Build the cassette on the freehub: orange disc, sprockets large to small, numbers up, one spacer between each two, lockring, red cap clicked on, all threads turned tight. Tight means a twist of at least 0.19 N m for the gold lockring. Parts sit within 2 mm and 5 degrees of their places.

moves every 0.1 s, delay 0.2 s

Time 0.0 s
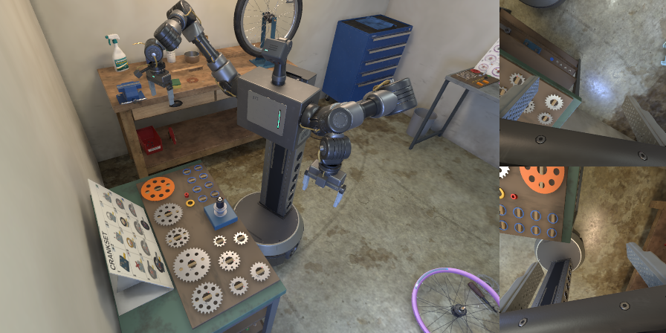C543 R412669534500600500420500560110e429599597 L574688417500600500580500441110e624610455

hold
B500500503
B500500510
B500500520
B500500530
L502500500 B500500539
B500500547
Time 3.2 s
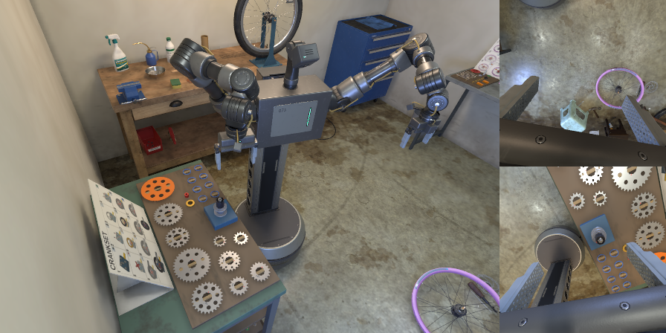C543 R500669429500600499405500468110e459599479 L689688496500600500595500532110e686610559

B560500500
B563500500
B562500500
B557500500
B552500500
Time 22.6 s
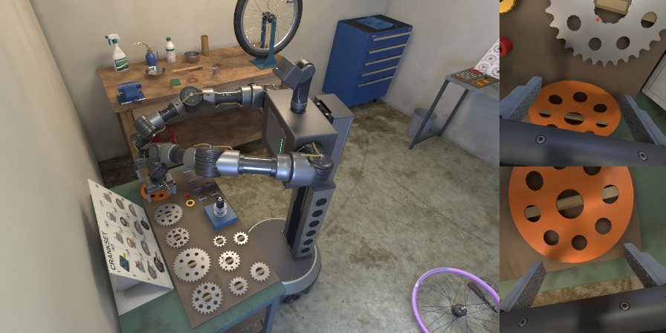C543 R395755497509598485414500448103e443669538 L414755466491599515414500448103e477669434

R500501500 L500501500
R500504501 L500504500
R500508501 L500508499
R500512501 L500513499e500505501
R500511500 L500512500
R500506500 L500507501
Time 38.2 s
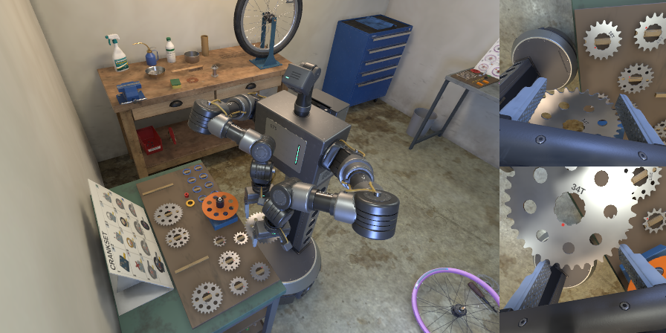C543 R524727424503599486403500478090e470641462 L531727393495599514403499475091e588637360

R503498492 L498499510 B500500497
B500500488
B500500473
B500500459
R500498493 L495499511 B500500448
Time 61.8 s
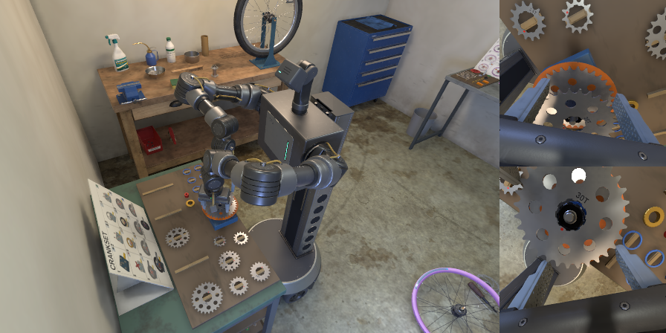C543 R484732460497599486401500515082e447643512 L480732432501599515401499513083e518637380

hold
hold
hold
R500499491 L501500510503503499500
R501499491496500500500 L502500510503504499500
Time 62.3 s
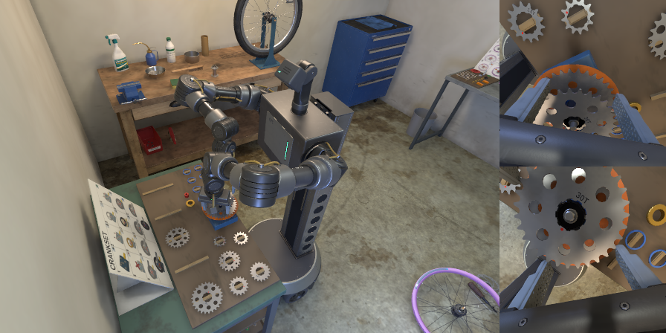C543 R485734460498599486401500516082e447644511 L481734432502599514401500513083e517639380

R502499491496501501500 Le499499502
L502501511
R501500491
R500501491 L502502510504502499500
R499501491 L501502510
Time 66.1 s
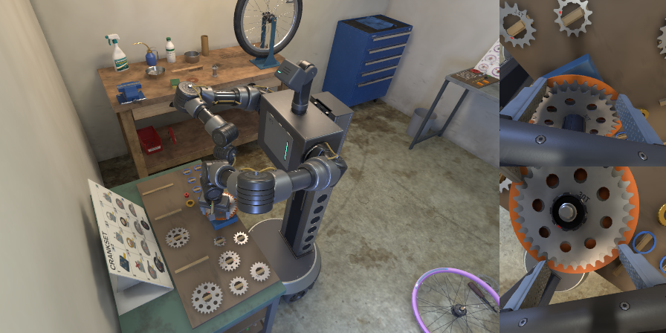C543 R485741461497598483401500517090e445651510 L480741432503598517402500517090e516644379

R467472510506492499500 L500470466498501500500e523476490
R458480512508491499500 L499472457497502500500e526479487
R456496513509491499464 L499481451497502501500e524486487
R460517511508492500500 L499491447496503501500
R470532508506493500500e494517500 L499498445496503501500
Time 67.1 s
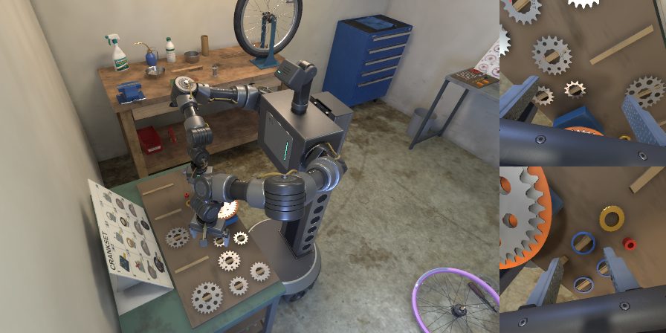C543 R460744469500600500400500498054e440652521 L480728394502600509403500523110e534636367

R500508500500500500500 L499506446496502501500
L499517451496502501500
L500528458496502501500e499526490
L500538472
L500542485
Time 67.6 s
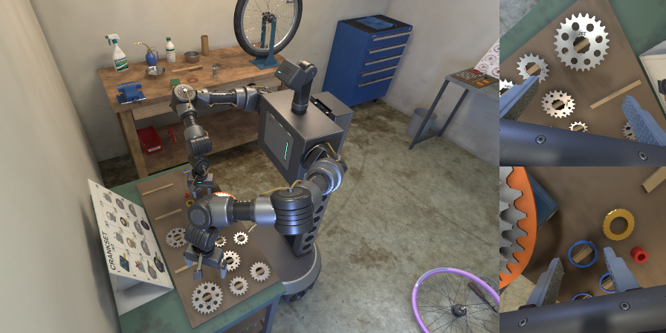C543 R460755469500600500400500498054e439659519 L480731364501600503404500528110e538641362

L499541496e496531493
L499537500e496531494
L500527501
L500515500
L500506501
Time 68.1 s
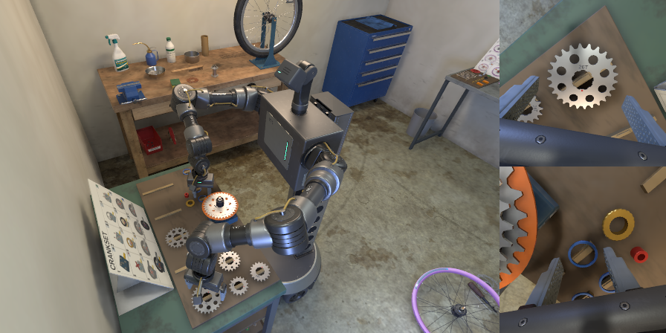C543 R460755469500600500400500498054e439659519 L480751356501600501404500529110e536657358

hold
hold
hold
R500502501
R500504501
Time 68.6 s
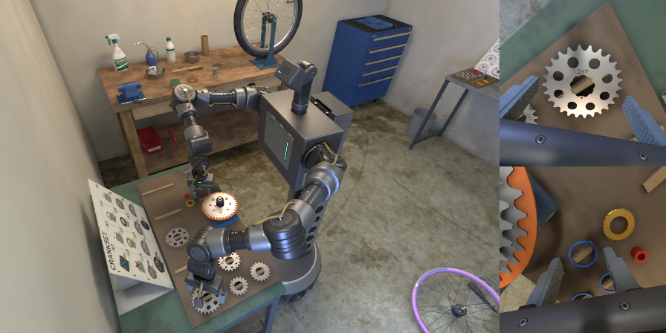C543 R460755469500600500400500498054e439659519 L480755356500600500404500529110e536660357

R500509501
R500512501
R500510500
R500505500
R501502500
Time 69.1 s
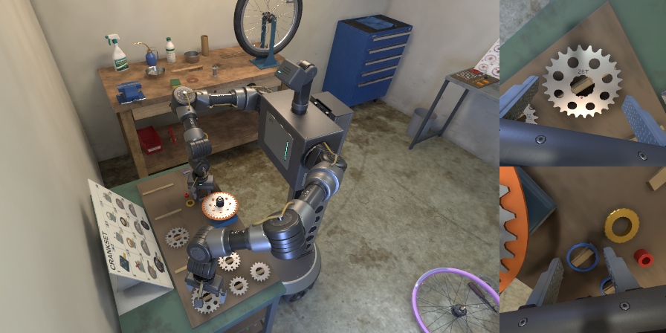C543 R460759469500600500400500498054e439661519 L480755356500600500404500529110e536660357

R501501500
hold
R500500500500500500474
hold
hold
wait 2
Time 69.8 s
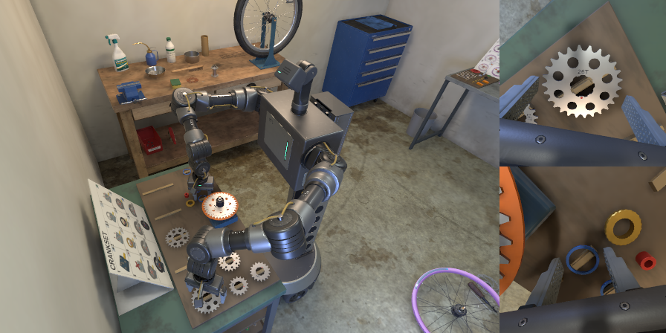C543 R460760469500600500400500498054e439663519 L480755356500600500404500529110e536660357

hold
R500499500
R500494500
R500487500
R502472499 L500499500
R505461496
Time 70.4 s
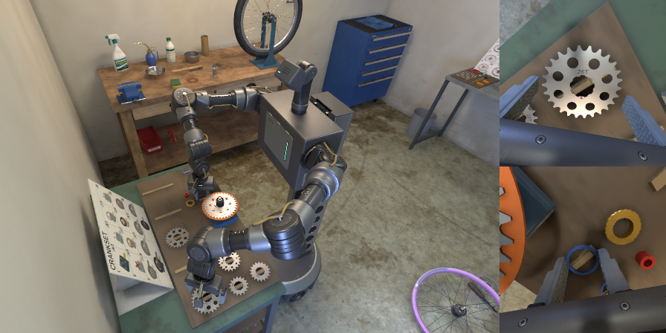C543 R460759469500600500400500498041e439662519 L480755356500600501404500529110e536660357

R512455488e510466495
R521456480e517466484
R528459472e524463475
R532463468e530463471
R535473466e530474468
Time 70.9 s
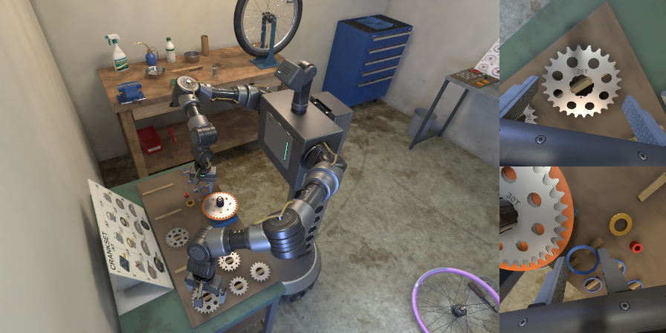C543 R466738463500600500400500498041e443649517 L480755356500600500404500529110e536660357

R535484467e527488468
R527496473
R517505482
R509510491
R503510498
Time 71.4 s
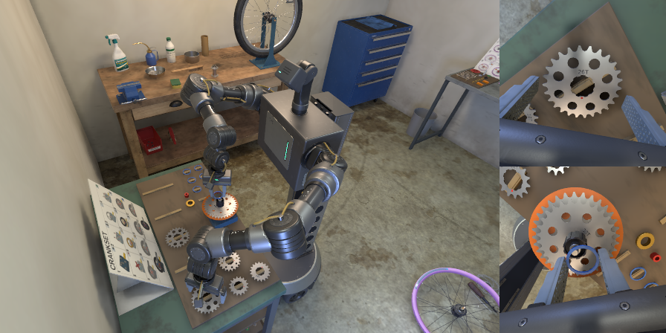C543 R481729448500600501400500498041e457638501 L480755356500600501404500529110e536660357

R500507501
R500503501
hold
hold
L500503500
R499500500 L501506500
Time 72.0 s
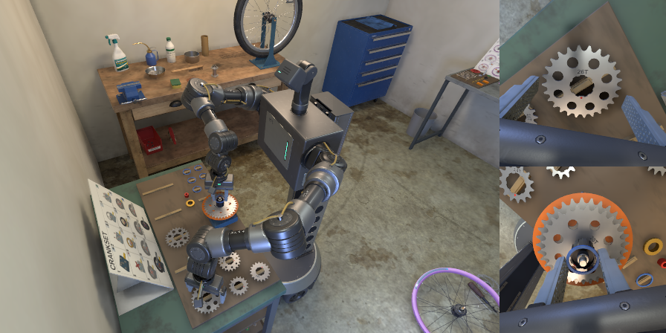C543 R483733446500600500400500498041e458641498 L480755356500600500404500529110e536660357

R499501500 L501510500
R500503500 L500512499
R500503500 L500509500
R500503500 L500504500500500500484
R500503501
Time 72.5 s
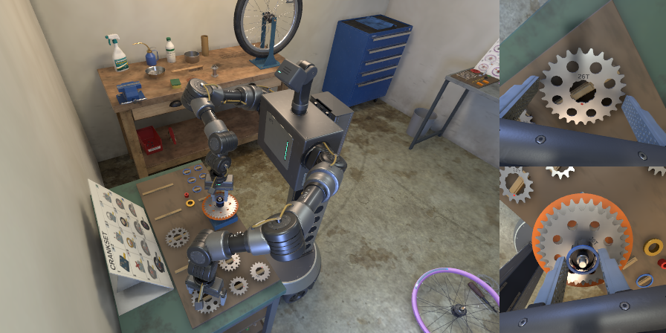C543 R483733446500600500400500498041e458641498 L480759356500600501404500529110e535662357

hold
hold
hold
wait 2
R500503500
R500506500
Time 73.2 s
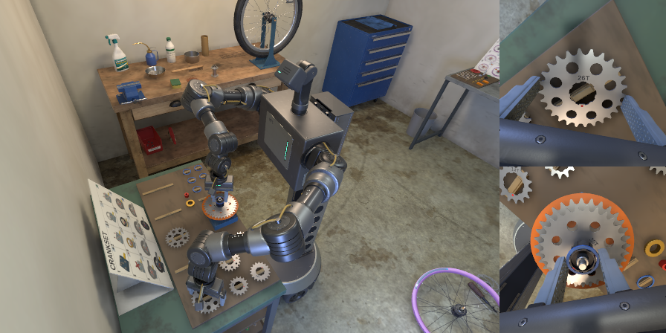C543 R483734446500600500400500498041e457642498 L480760356500600501404500529107e535663357

R500511500
R500514500
R500512500
R500508501500500500512
R500504501
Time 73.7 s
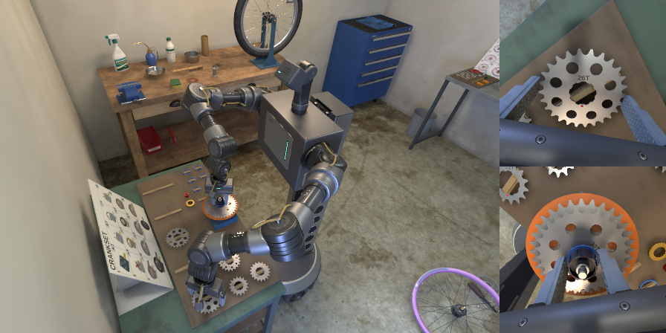C543 R483739446500600500400500498041e457645497 L480760356500600500404500529107e535663357

hold
hold
R500499500
R500495501 L500495501
R499488503 L500488504500501500500
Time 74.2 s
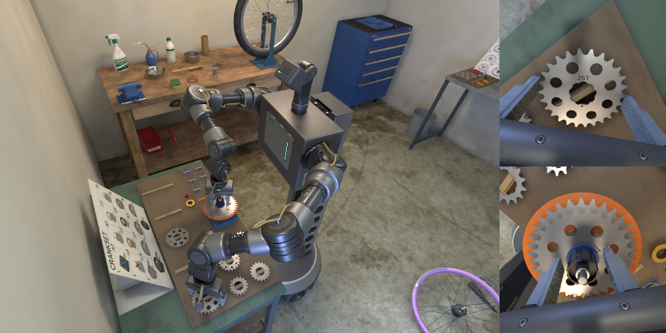C543 R483740446500600501400500498053e457647496 L480760356500600501404500529107e535663357

R495477512 L500475513500504500500
R491470523e492475525 L501464525500507500500
R487475532e487477533 L502460535499509500500
R486484538 L502461541500511500500
R484493540 L502462543500513499500
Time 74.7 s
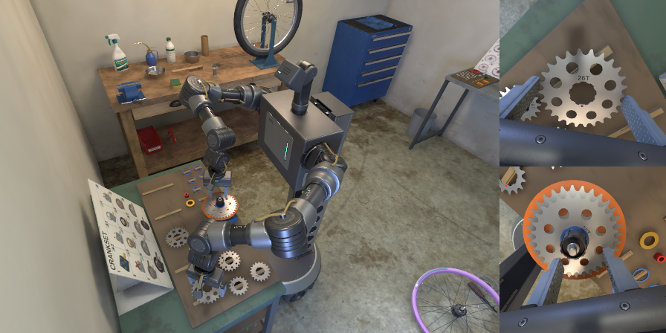C543 R480731452500600500400500498053e455640502 L480749362500600500406500535107e536657357

R483498539 L501464542500513499500e496472512
R483501542 L501468545500513499500e493474514
R482502545 L502473549501514500500e490479515
R481508547500500500500 L502483553501515500500e486485516
R482517546 L502492555500515500500
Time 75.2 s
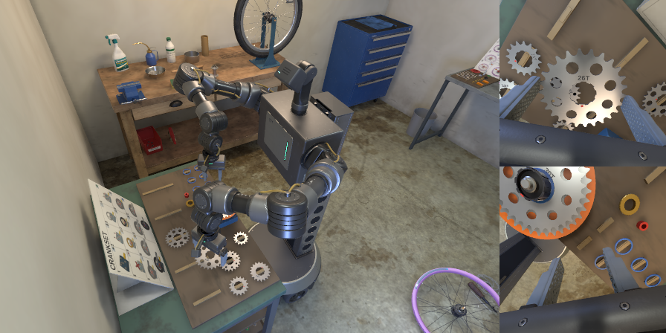C543 R472729473500600500400500498053e446637521 L481731384500600500416500555107e535644362

R486528536 L502499554500515499500
R489537525 L502500554501516499500
R495541512 L502500554501516500500
R499541505e492530494 L502500554501516500500
R500534501 L502500554500515500500
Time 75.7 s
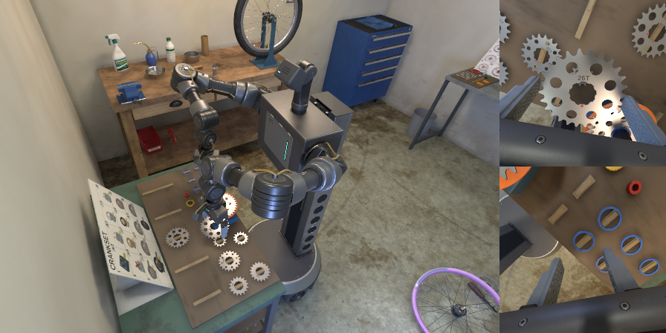C543 R464741491500600500400500498053e437645538 L482728412500600500434500575107e526639372

R500525500 L502500554500516500500e474494534
R500514500 L502500552501515500500e477493535
R500506500 L503500547501514500500e479496533
L502504534500510500500
L501509520500506500500
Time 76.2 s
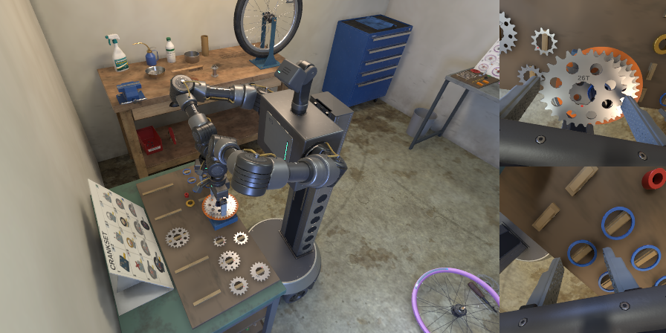C543 R464755491500600500400500498053e434657536 L482728438500600500457500590107e512636388

L500512508
L500510502
L500506500
hold
L501500500
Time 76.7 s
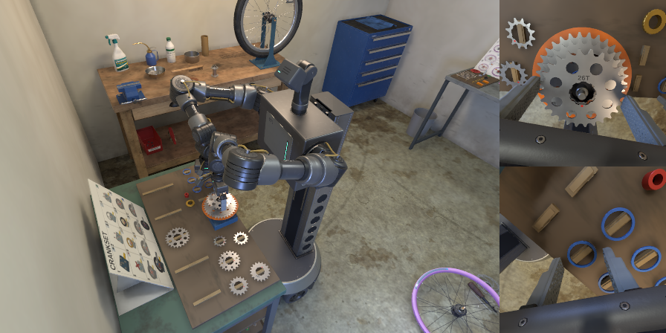C543 R464755491500600500400500498053e434657536 L482732446500600500464500593107e506639395

hold
hold
hold
R501503501
R501506501
R501510501 L500500500
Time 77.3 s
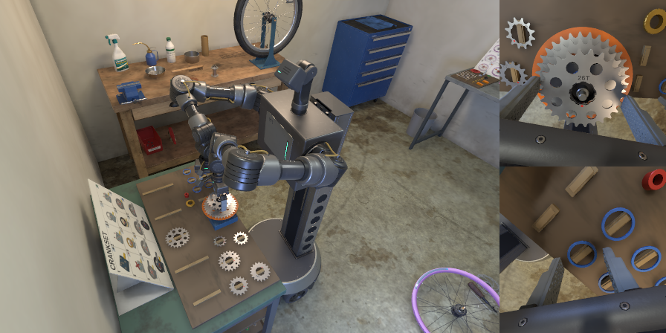C543 R464755491500600500400500498053e434657536 L483733446500600500464500593107e506639395

R500512500 L500502500
R500509500 L500503500
R500505500500500500476 L500503500
hold
L500501500
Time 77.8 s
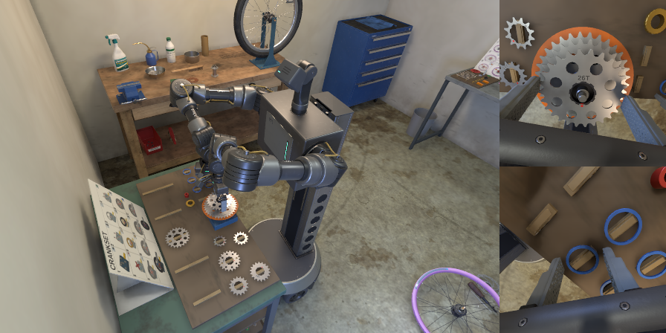C543 R464759491500600500400500498053e434661535 L483734446500600500464500593107e506640395

hold
hold
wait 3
L500502500
L500505500
L500510500
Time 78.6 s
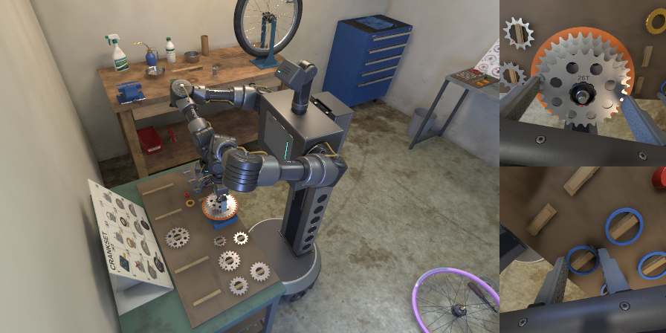C543 R464760491500600500400500498041e434661535 L483734446500600500464500593107e506640395

L500513500
L500512500
L500508500500500500510
hold
R500499500 L500500500
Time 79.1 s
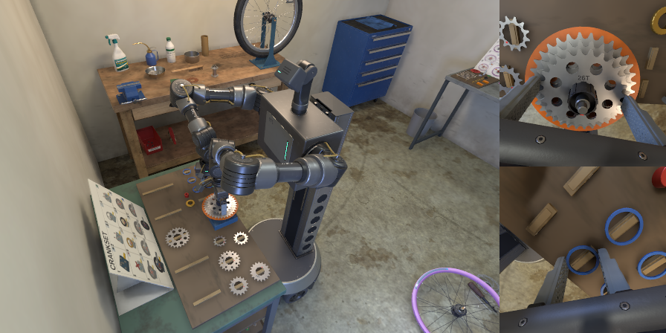C543 R464760491500600500400500498041e434661535 L483740446500600500464500593107e504644395

R501494499 L497494497
R502487496 L491487493
R505474487 L481477486
R510464477 L471471478
R513460468 L466476474
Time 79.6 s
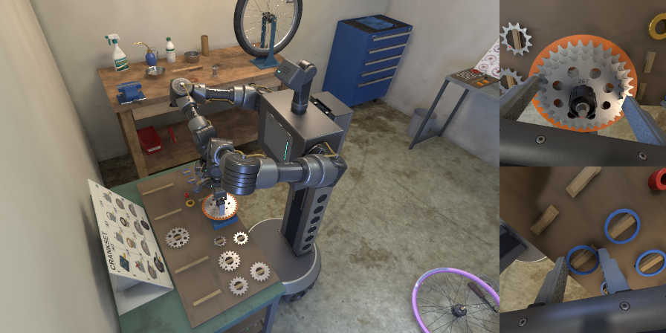C543 R464757491500600500400500498041e434659535 L481738445500600500464500593110e505643394

R515461462e519467470 L465486473500499500500e504492501
R516462459 L464495473e500497504
R517463458 L463498474
R519469456 L461501472
R520477453 L460505470
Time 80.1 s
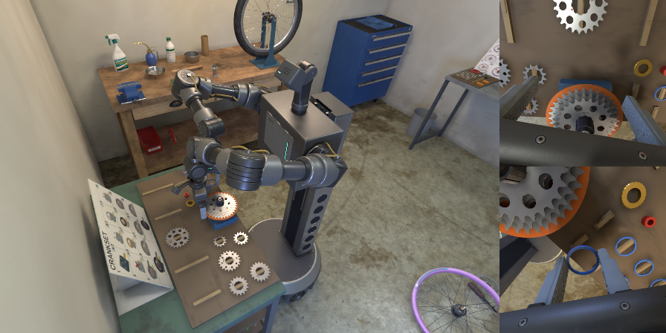C543 R472737473500600501400500498041e442644522 L463728431501600500463500593110e508638394

R519487452 L460516470500499501500
R518496454 L464527473
R513504466e519503471 L475537482
R508509480e511505482 L486542491
R503510492e503506492 L495543498
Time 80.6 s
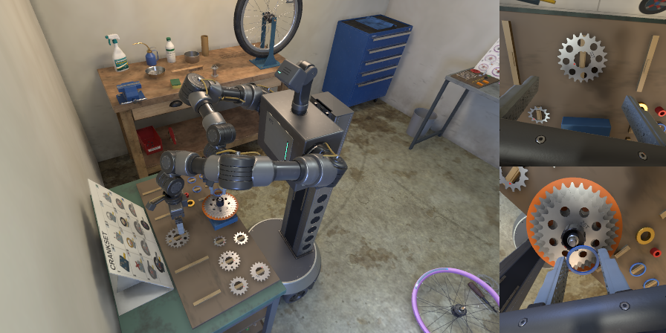C543 R481728450500600501400500498041e455639503 L444736417501600501462499593110e502645399

R501510498 L499540501
L500529501
L500517500
R501500501
R501500501
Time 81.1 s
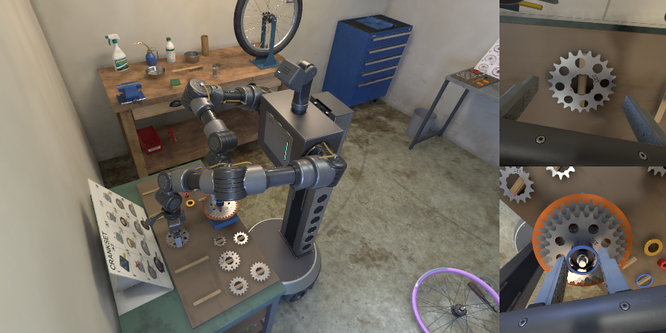C543 R483733446500600500400500498041e458641498 L442753415501600500462500593110e497659401

L500500501
hold
hold
L501503500
L501506500
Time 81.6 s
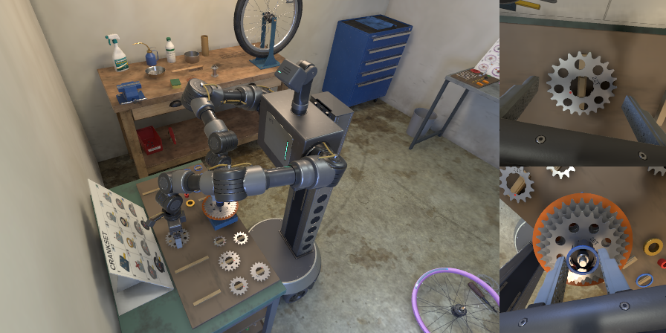C543 R483733446500600500400500498041e457642498 L441755415500600500462500593110e497660401

R500501500 L501510500
R500502500 L501512500
R500504500 L500510500
R500504500 L499504500500500500472
L500501500
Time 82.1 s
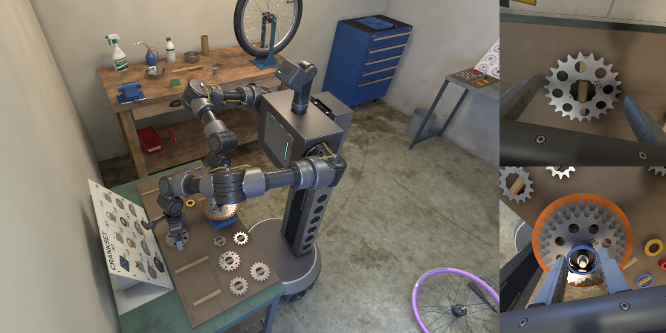C543 R483733446500600500400500498041e457642498 L442759415500600500462500593110e497663401

R500502501
hold
hold
R500500500
hold
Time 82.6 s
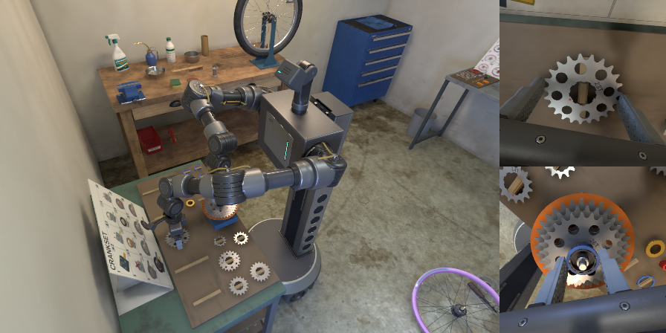C543 R483735446500600500400500498041e457643498 L442760415500600500462500593095e496664401

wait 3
R500501500
R500504500
R500508500
R500511500
R500510500
R500507500500500500512
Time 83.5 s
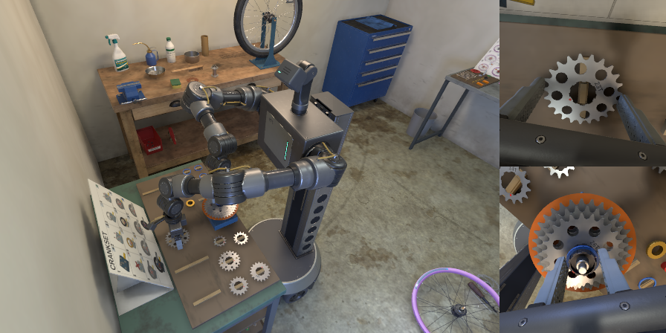C543 R483737446500600500400500498041e457644497 L442760415500600500462500593095e496664401

hold
hold
hold
L500499500
R500494501 L500495501
R498488503 L502488502500499500500
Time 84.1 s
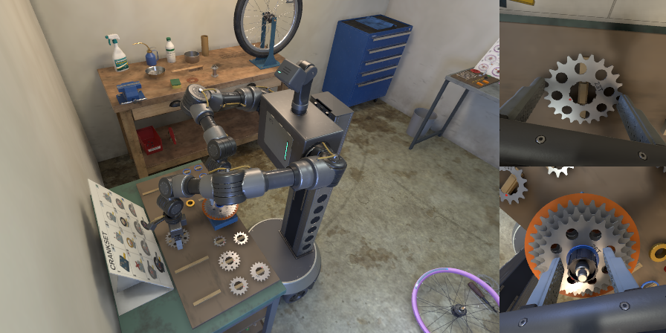C543 R483739446500600500400500498053e457646496 L442760415500600500462500593095e496664401

R491478511 L507474505500495500500
R483472521 L513462509500490500500
R475477531e484480536 L520455515500486500500
R469487538 L524453518500484499500e514466490
R465496541 L526454519500482499500e515466492
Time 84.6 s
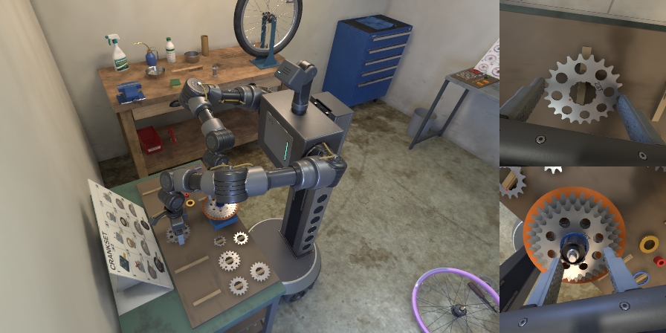C543 R479732450500600500400500498053e454641502 L444751417500600500456500590095e499657398

R464499541 L526458520500481499500e515467495
R465503542 L527471520500481499500e513473497
R466507541 L527483520500481499500e509483497
R469519537 L528494520501481499500e506494495
R474530530 L527498519501481499500e504498495
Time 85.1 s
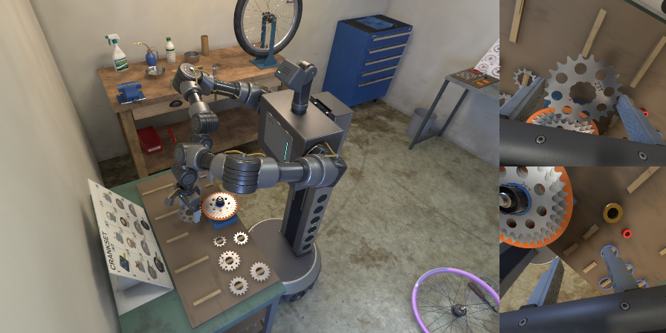C543 R462729470500600500400500498053e444638525 L456730427499600500431500572095e506641394

R484538518 L526501519500482499500e503493500
R492541509 L526500519500481499500e502491503
R498540503 L527500520500481500500e502494502
R500535501 L528499520501481500500e501498501
R501524500 L526500519501483500500
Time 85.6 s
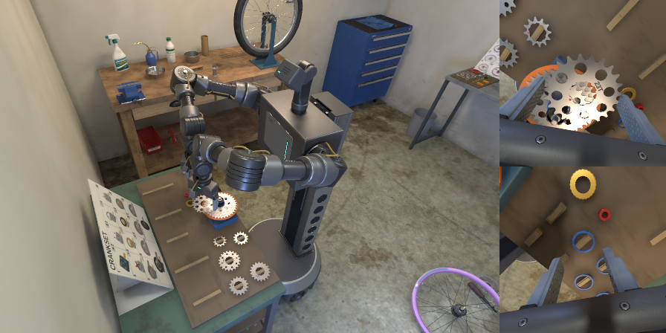C543 R451744483501600500400501498053e436648536 L470728436500600500411500545095e508637393

R500513500 L523501516501484499500
R500505500 L517505512500488499500
L510508508500493499500
L505511504500497500500
L502511501
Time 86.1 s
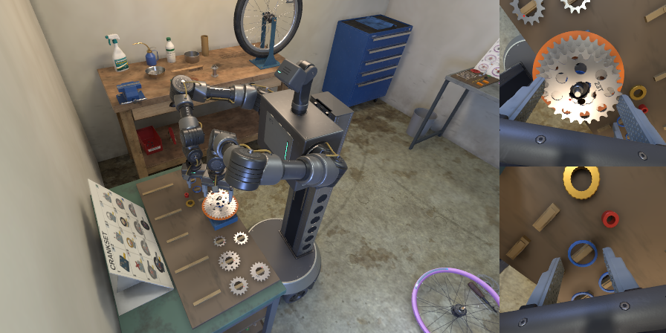C543 R451755483500600501400500498053e435656534 L482729445500600500402500518095e508637394

L500507500
hold
L500500500
hold
hold
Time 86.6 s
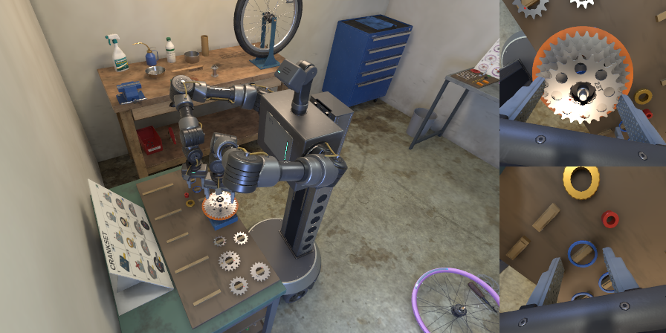C543 R451755483500600500400500498053e435656534 L483733446500600500401500515095e506640394

R500503500
R500506500
R500510501 L500500500
R501512501 L500502501
R501510500 L500503501
R500505500499500500475 L500503500
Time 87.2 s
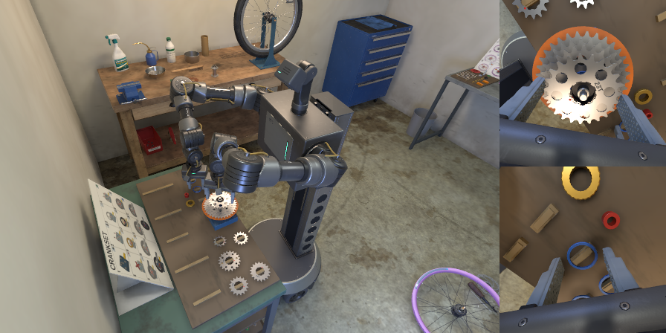C543 R451757483500600500400500498053e434658534 L483733446500600500401500515095e506641394

L500503500
hold
L500501500
hold
hold
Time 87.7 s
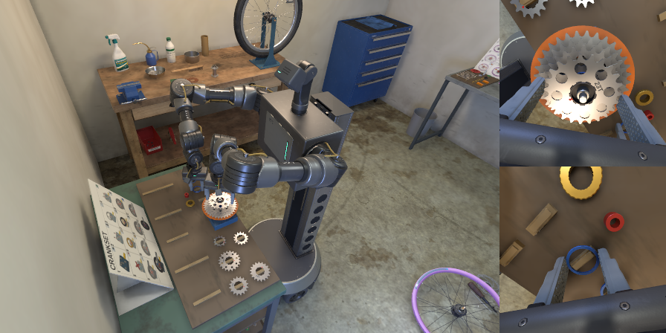C543 R451760483500600500400500498041e434660534 L483735446500600500401500515095e505642395

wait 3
L500501500
L500504500
L500508501
L500511501
L500509500
L500506500500500500512
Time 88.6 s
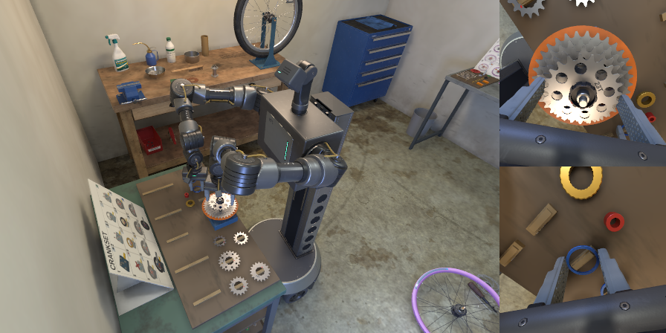C543 R451760483500600500400500498041e434660534 L483737446500600500401500515095e505643394

hold
hold
L500500500
R500499500
R501495499 L501495496500501500500
R502489498 L503489490500503500500
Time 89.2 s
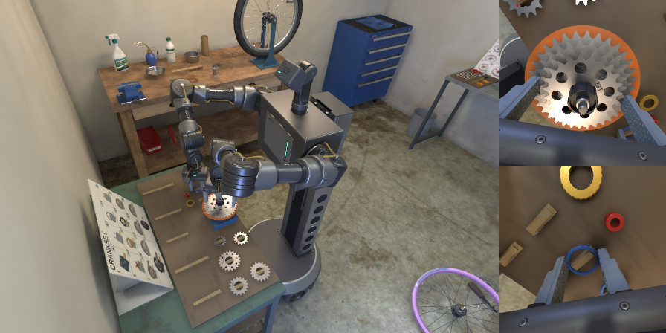C543 R451760483500600500400500498041e434660534 L483739446500600500401500515107e504645395

R508475491 L506479479500506500500
R515465483 L509473467500509500500
R522462475 L511476460500511500500e532480469
R526463470501500500500 L512486458500511500489e531487470
R527464468 L511494459500511500500
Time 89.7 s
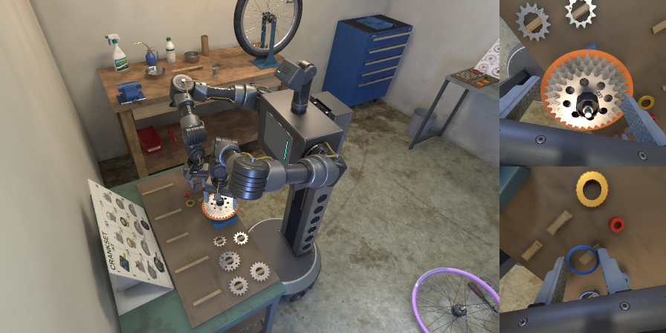C543 R455749479500600499400500498041e436654532 L485731436500600500403500525107e511640388

R526465468e521473470 L510498460500511500500
R528467467 L510500458499511500500
R530472465 L511500455499512500500
R533482462 L512503451500513500500
R533492461 L512509450500514500500
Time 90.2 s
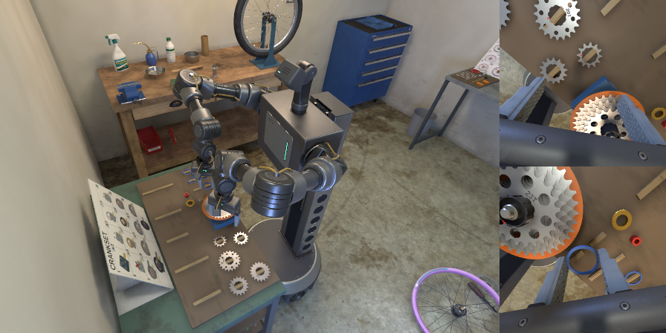C543 R467733465500600500400500498041e445641517 L490728418500600500409500542096e526637372

R528500467 L512520454499512500500e527513477
R520504476 L509530463499510500500
R511509487 L505537478499506500500
R504513495 L502540490500503500500
R500510500 L500538498
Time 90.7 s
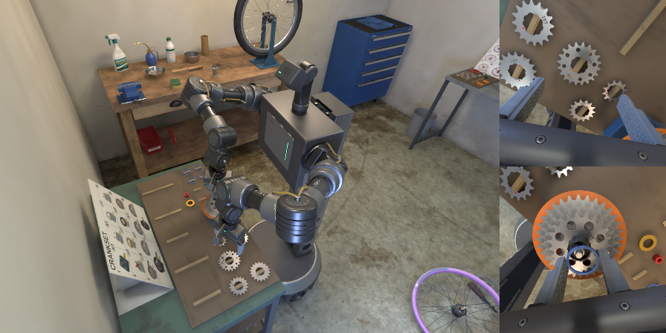C543 R482729447500600501400500498041e456640500 L496736394500600500420500560096e540644360

R499505501 L500535499
L500525501
L500514501
L500505501
hold
